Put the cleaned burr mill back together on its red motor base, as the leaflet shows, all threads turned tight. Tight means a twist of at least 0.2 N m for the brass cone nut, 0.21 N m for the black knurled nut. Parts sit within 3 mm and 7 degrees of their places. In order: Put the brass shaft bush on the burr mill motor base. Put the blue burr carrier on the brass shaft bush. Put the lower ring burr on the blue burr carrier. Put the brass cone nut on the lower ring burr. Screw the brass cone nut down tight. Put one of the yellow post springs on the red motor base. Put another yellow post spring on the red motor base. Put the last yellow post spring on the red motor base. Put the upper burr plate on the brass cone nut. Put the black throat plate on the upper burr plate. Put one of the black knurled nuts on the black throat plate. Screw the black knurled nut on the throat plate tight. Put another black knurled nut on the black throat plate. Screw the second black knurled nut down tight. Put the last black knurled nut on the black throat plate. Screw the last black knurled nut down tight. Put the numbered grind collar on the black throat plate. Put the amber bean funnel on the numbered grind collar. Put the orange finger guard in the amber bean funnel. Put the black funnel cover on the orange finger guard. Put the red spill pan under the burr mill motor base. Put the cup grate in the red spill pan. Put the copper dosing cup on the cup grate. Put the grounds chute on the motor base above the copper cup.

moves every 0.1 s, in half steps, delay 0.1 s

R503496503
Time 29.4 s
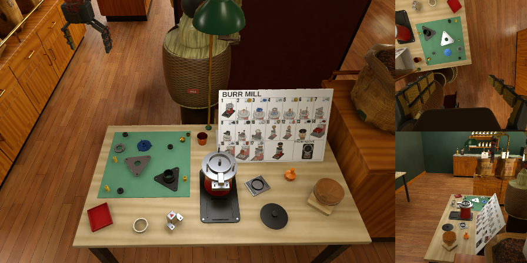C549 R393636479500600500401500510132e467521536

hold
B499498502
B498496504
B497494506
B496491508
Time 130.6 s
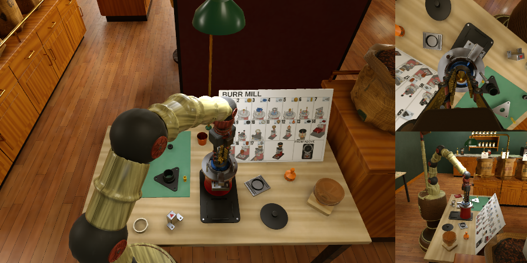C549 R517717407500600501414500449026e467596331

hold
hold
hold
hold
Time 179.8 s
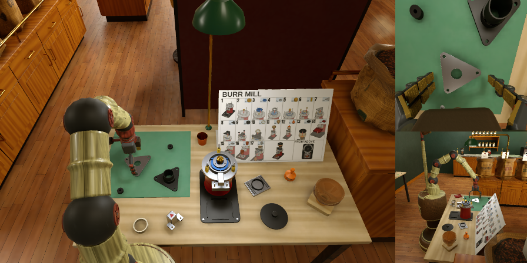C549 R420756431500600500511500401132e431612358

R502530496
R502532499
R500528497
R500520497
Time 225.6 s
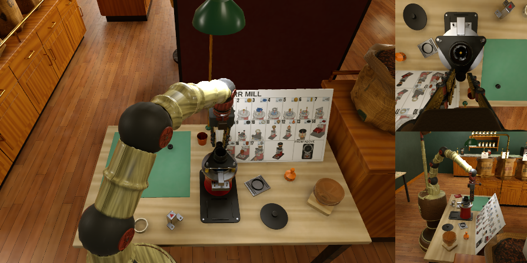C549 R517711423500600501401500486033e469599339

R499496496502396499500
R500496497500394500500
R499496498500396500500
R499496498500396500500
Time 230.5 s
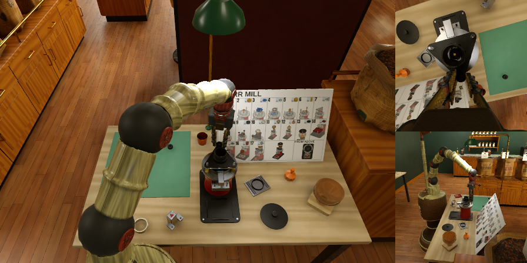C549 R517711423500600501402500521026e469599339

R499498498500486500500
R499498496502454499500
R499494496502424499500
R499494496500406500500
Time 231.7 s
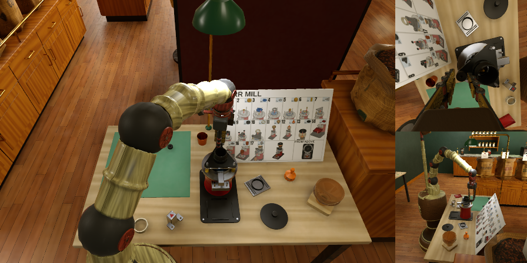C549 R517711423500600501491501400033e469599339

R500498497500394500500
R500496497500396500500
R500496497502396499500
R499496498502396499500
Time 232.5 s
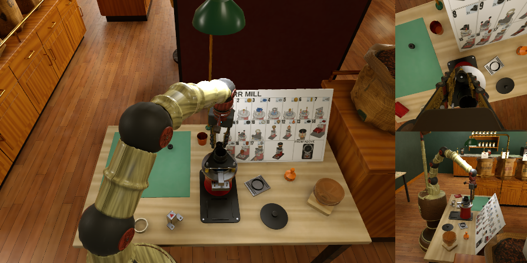C549 R517711423500600500599500488033e469600340

R500496497502412499486
R499496498500438500500
R499496498500468500500
R500498497500496500500
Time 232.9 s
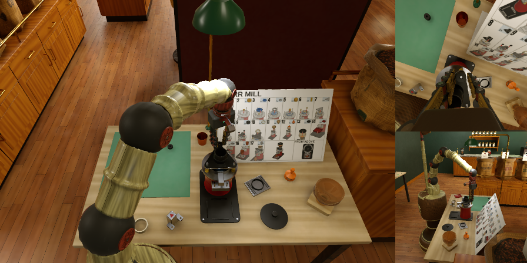C549 R517711423500600500591500542033e469600340

R499496496500516500500
R499496496500546500500
R499496496500576500500
R499496496500594500500
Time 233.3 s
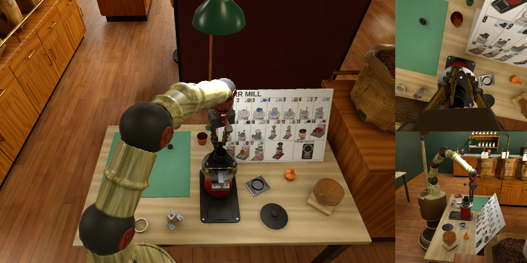C549 R517711423500600500598500522026e469600340

R499496496500602500490
R497496497500604500500
R497496497500604500500
R497496497501604502500
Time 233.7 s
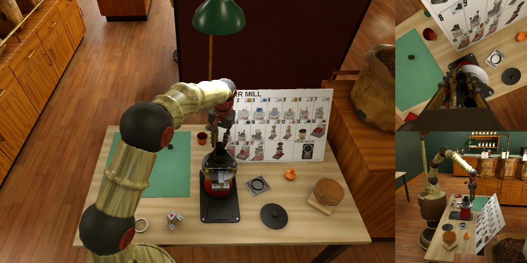C549 R517711423500600500586500450026e469600340

R497496497501604502500
R497496497501604502500
R496496498501606502500
R496496498501606502500
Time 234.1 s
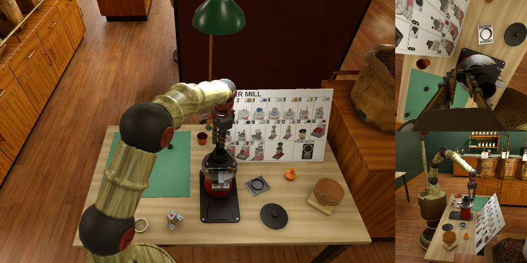C549 R517711423500600501537501407026e469600339

R496496498501604502500
R497496500500604503500
R497496500500604503500
R499496498501604502500
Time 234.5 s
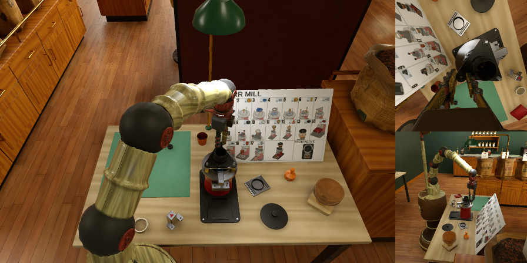C549 R517711423499600501453500412026e469600339

R499496498502604499500
R499496498500606500500
R499496498500604500500
R499496498500598500500
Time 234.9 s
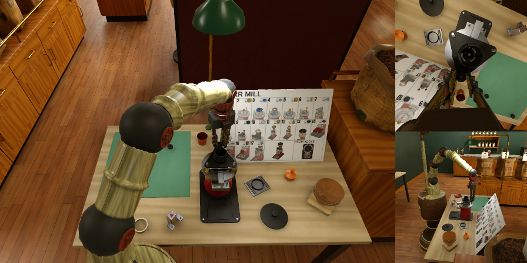C549 R517711423500600501405500470025e469600339

R499496498501588502510
R499496498501562502507
R499496498500534500500
R499496498500514500500
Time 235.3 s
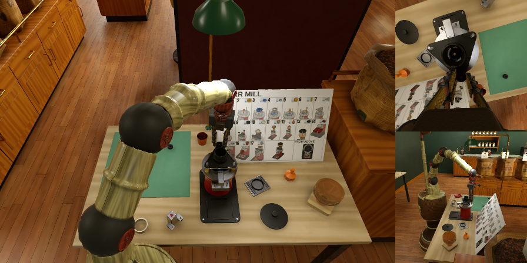C549 R517711423500600501403499524025e469600339

hold
hold
R499496496
hold
hold
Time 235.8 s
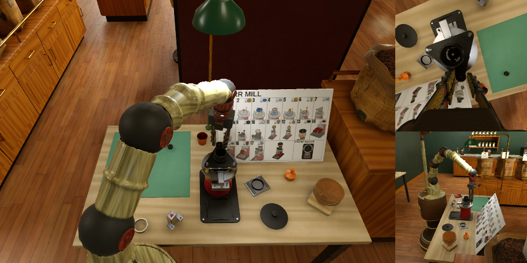C549 R517711423500600501404499527033e469600339

R499496498500492500500
R500496497500478500500
R500496497500452500500
R499496496502426499500
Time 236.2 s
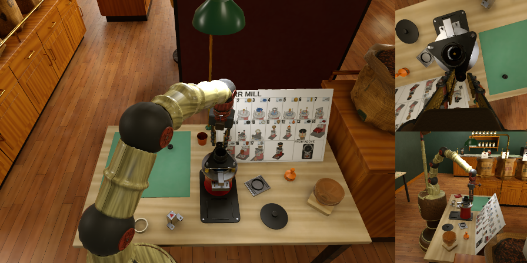C549 R517711423500600501401499516033e469600339

R497496497502408499500
R497496497500398500500
R500498497500396500500
R500498497500396500500
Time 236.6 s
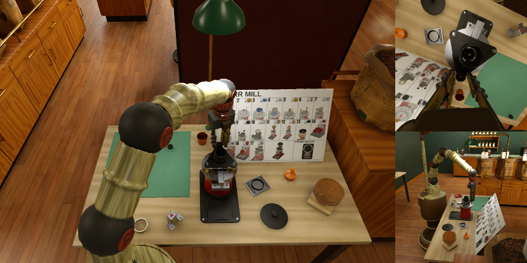C549 R517711423500600501409500459033e469599339

R500496497502396499500
R499494498502394499500
R499496496500396500500
R499498496500396500500
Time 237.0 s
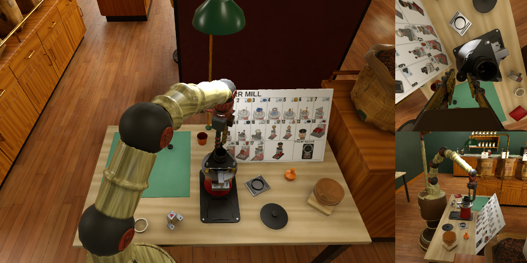C549 R517711423499600501473501404033e469600339

R500498497500396500500
R499496498502396499500
R499496498502396499500
R499496496500396497500
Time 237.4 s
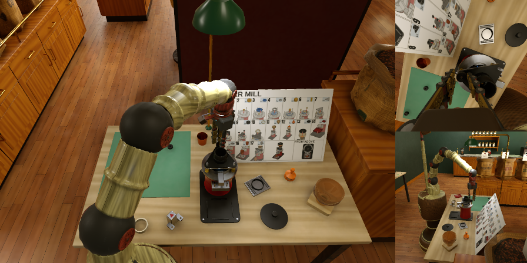C549 R517711423499600501547502412033e469600340

R500496497499394498500
R499496498500394500500
R499496498500396500500
R499496496502398499500
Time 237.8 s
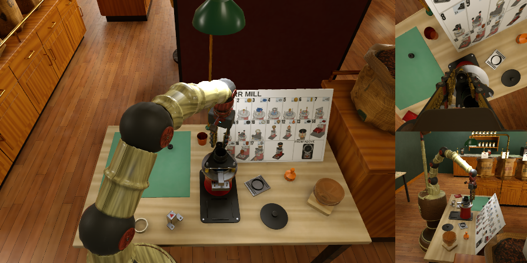C549 R517711423499600501595501470033e469600340

R499496496502402499500
R499496496500412500479
R500496497500438500500
R500498500500468500500
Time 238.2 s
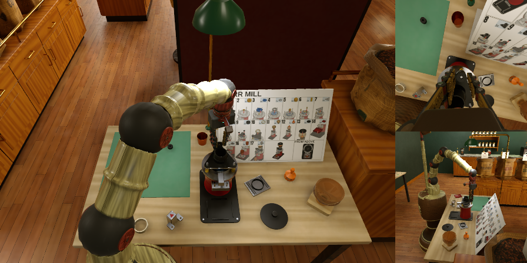C549 R517711423500600501593500536033e469600339

R499496498500494500500
R497496497500516500500
R499496496500548500500
R499496496500576500500
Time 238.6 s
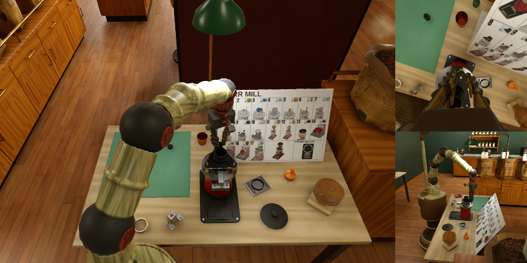C549 R517711423500600500594500535026e469600340

R499496496500594500500
R497496497500602500500
R497496497500604500500
R497496497500604500500
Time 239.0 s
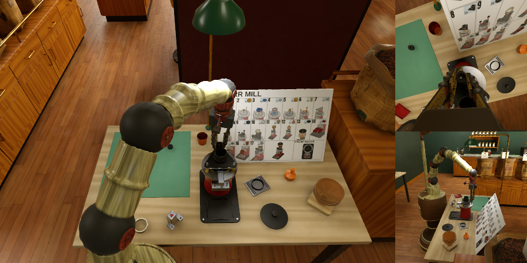C549 R517711423500600501594500467025e469600340

R497496497500604500500
R497496497501606502500
R496496498501606502500
R496496498501604502500
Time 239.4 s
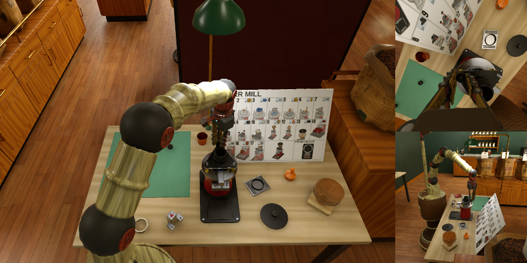C549 R518711423500600501553501416025e469600339

R496496498501604502500
R496496498501606502500
R496496498501606502500
R497496500501604502500
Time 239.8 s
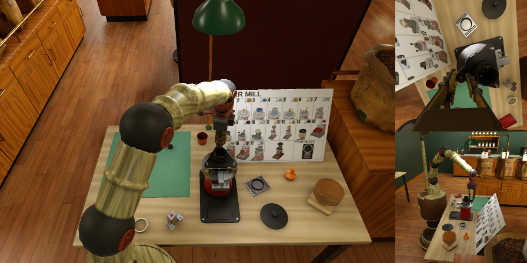C549 R517711423500600501470501405025e469600339

R496496501501604502500
R496496501501604502500
R497496500501606502500
R498496501501604502500
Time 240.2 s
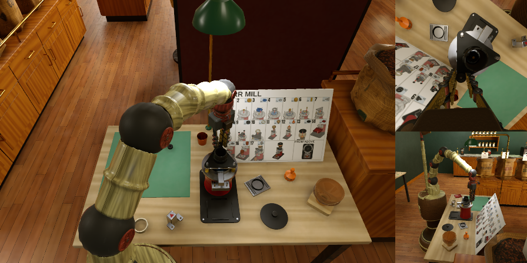C549 R517711422500600501412501452025e469600339

R498496501501598502500
R498496501501588502510
R498496501501562502507
R498496501503534500500
